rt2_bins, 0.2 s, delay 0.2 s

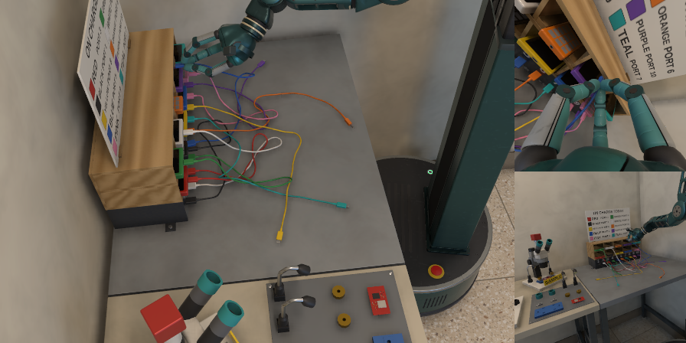R 595 108 200, 92 22 -34, 36 -80 47, 2, tips 0 -9 153, 8 4 152, -9 5 153. Base. Camera 245 1081 1058, 13 -61 -78, -99 -14 -6

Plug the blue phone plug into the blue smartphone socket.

0 119 126 127 128 128 128 255 128 128 128 128 128 128 128 128 128 128 128 128
